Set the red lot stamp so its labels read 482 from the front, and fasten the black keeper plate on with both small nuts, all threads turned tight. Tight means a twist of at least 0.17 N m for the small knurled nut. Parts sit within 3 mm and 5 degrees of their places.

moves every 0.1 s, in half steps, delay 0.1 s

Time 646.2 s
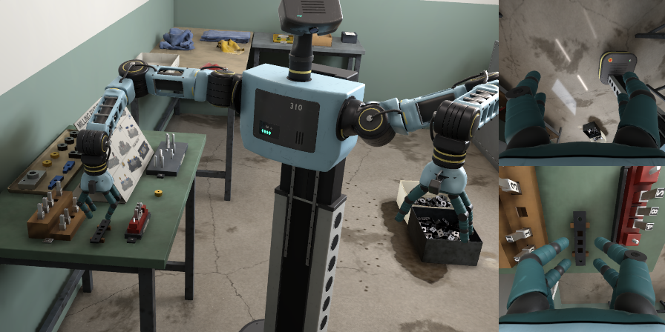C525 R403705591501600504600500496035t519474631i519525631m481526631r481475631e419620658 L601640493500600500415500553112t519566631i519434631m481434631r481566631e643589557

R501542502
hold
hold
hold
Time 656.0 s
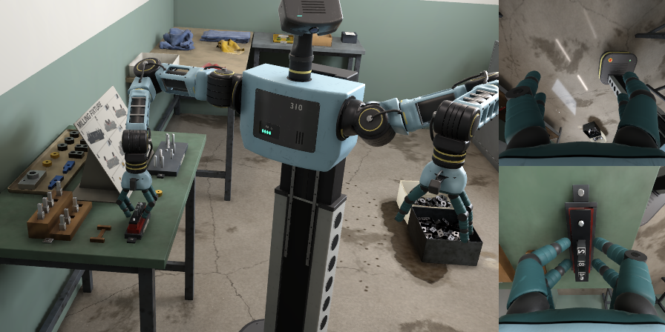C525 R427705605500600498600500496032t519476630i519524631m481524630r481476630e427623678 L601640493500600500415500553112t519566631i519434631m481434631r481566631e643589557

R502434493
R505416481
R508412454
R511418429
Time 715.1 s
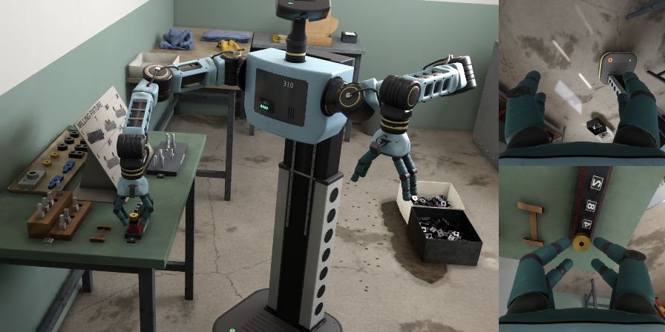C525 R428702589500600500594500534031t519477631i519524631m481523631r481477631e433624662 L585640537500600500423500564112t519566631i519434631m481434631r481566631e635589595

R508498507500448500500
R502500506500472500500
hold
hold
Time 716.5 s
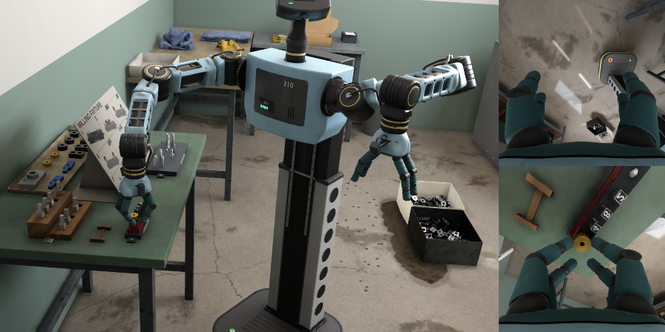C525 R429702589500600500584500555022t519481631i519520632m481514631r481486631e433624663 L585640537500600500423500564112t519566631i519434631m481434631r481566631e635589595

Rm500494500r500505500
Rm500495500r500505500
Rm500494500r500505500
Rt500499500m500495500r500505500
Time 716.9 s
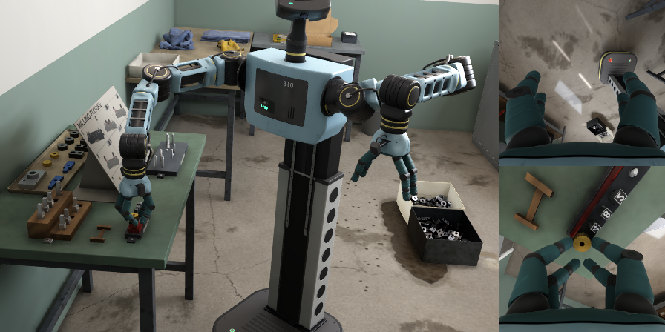C525 R429702589500600500584500555023t519481631i519520631m481509631r481491631e433624663 L585640537500600500423500564112t519566631i519434631m481434631r481566631e635589595

Rt500505499i500491498m500492497r500507497
Rt500515494i500476490m500479487r500521487
Rt500524489i500464480m500467475r500532476
Rt500525487i500463477m500466472r500534473
Ri500462477m500466473
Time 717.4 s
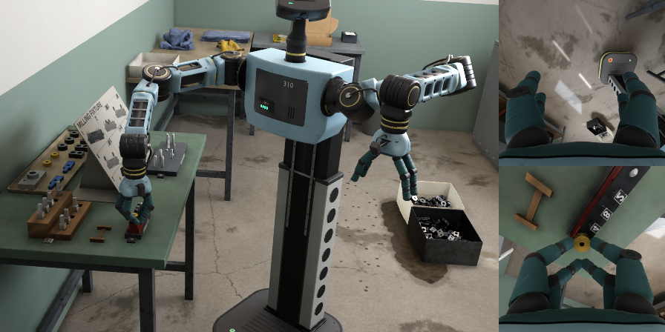C525 R429702589500600500584500555018t519484629i519517630m481505630r481495630e433624663 L585640537500600500423500564112t519566631i519434631m481434631r481566631e635589595

hold
R500498503500502500500
R498498501500522500500
R494498499500542500500
R494498499498540501500
hold
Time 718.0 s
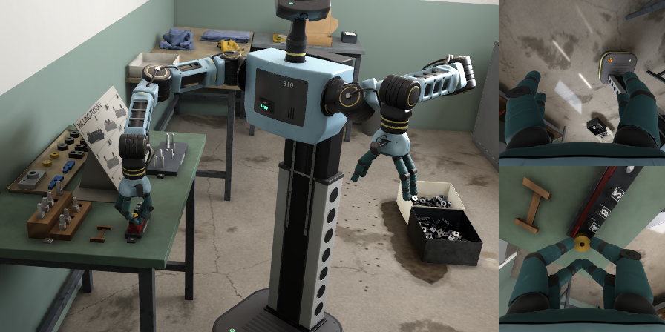C525 R428702589500600500592500540017t518484629i519517630m481504630r481495630e433624662 L585640537500600500423500564112t519566631i519434631m481434631r481566631e635589595

hold
hold
hold
R500498503500518500500
R497498502500532500500
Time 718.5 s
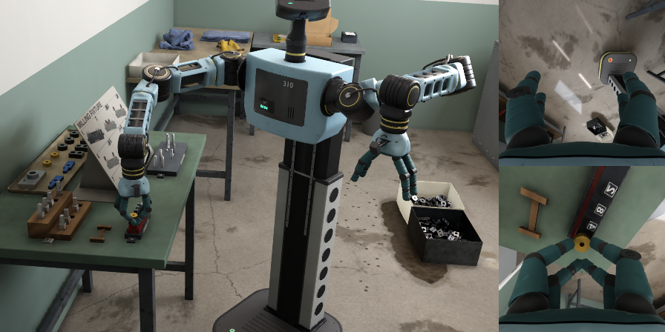C525 R428702589500600500593501537017t518484630i519517630m481504630r481495630e433624662 L585640537500600500423500564112t519566631i519434631m481434631r481566631e635589595

R497498502500532500500
hold
hold
hold
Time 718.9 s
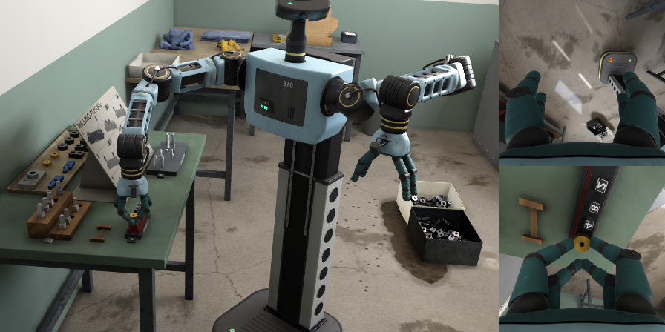C525 R427702589500600500597500523017t518484630i519517630m481504630r481495630e433624662 L585640537500600500423500564112t519566631i519434631m481434631r481566631e635589595

R498498501500516500500
R497498502500530500500
R497498502500530500500
hold
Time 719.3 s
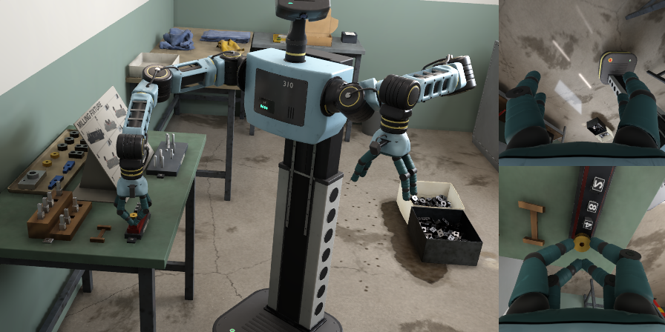C525 R427702589500600500599500512017t517483630i519517630m481504630r481495630e434624662 L585640537500600500423500564112t519566631i519434631m481434631r481566631e635589595

hold
hold
R498498501498518501500i499463476
R497498502498532501500i499463476
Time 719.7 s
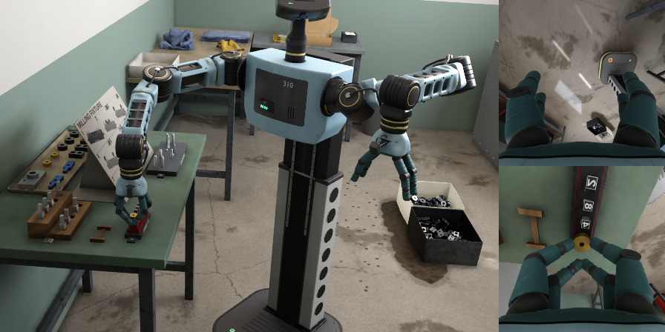C525 R427702589500600500600500510017t517483630i519517630m481504630r481495630e434624662 L585640537500600500423500564112t519566631i519434631m481434631r481566631e635589595

R497498502500530500500i499463476
R498498504500518500500i499463476
R500498503500508500500t502524488i498463476
Ri498463477
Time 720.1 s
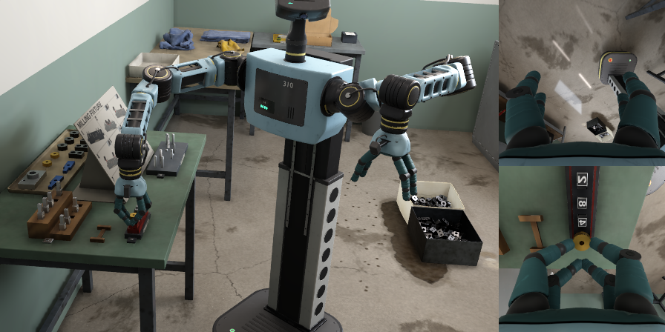C525 R426702588500600500600500496017t518484629i519517630m481504630r481495630e434624662 L585640536500600500423500564112t519566631i519434631m481434631r481566631e635589595

Ri498464477
Rt500518492i498471485m500473482r500527482
Rt500506498i499489496m500490495r500510495
Rt500499500i500501500m500501500r500499500
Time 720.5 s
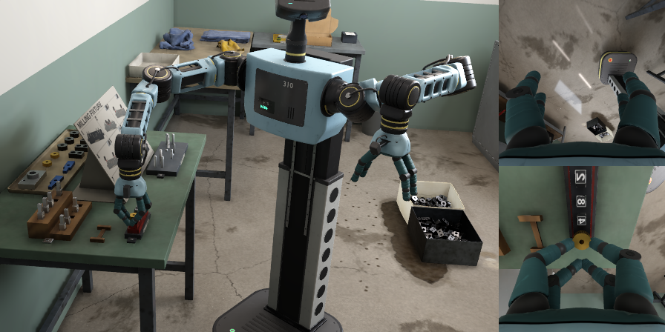C525 R426702588500600500600500495018t518483630i519517630m481505630r481495630e434624662 L585640537500600500423500564112t519566631i519434631m481434631r481566631e635589595

Rt500497500i500503500m500503500r500497500
Rt500496500i500505500m500505500r500495500
Rt501492500i500507500m500515500r500485500
Rt501492501i500508500
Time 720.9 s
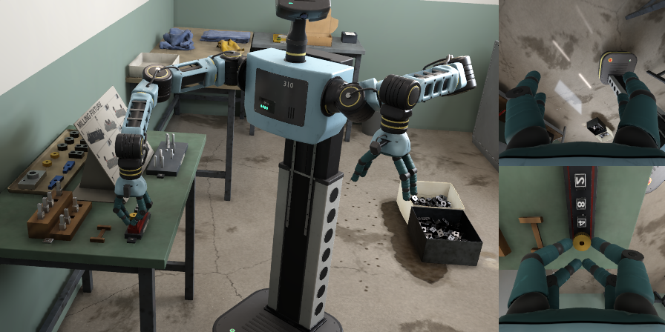C525 R426702589500600500600500495028t518478630i519522631m481511631r481489630e434624662 L585640537500600500423500564112t519566631i519434631m481434631r481566631e635589595

Rt501497501i500502500m500512500
R500496503t500502501i500499500r500494500
R501478504m500503500
R500456507
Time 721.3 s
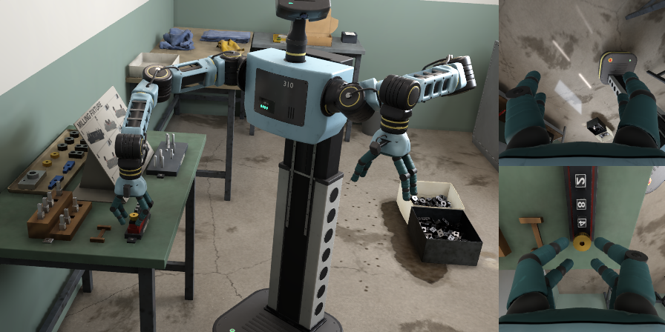C525 R426700589499600500600501495031t519476631i519524631m481523631r481478631e434624662 L585640537500600500423500564112t519566631i519434631m481434631r481566631e635589595

R497438522
R494434545t500498500i500501500m500502500r500498500
R489444581t500498500e460458576
R486458611500498500500m500502500e454462605
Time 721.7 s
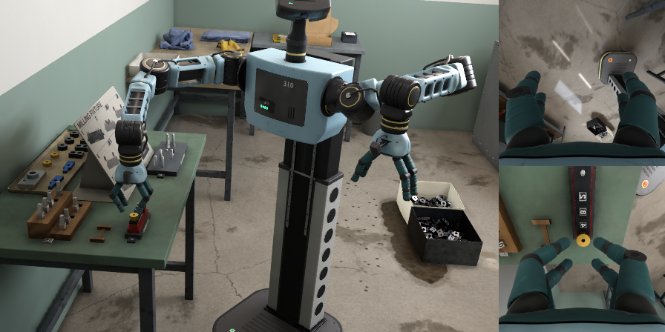C525 R425690597499600499600501495033t519475631i519524631m481524631r481476631e429617670 L585640537500600500423500564112t519566631i519434631m481434631r481566631e635589595

R484468631502496499500e458470623
R483472639e467478631
R483474639502494499500e478484633
R483474639502494499500
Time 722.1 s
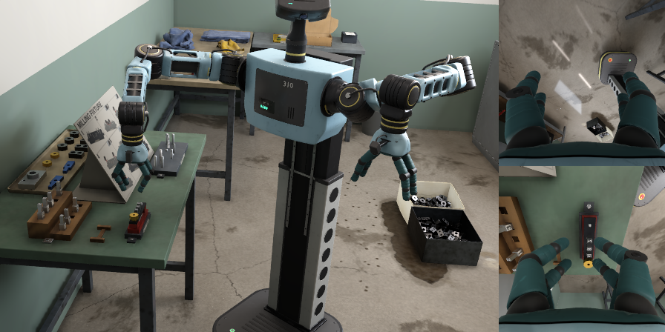C525 R422685619499600499600501498034t519475631i519525631m481525631r481476631e423613692 L585640537500600500423500564112t519566631i519434631m481434631r481566631e635589595

R484476641502494499500
R484478641502494499500
R487482641502494499500
R489484641503494498500
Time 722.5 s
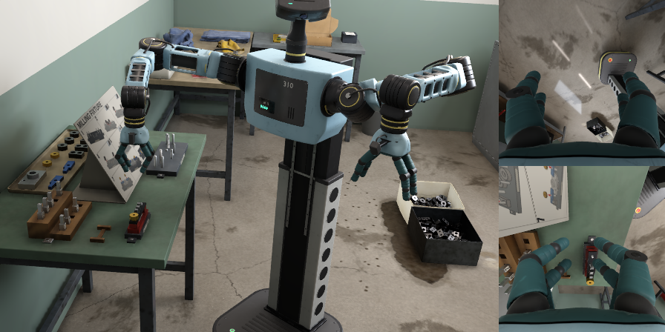C525 R420682640499600498600501501034t519475631i519525631m481525631r481476631e424614716 L585640537500600500423500564112t519566631i519434631m481434631r481566631e635589595

R492488642503494498500
R492490642
R495494642503494500500
R495496642503494500500
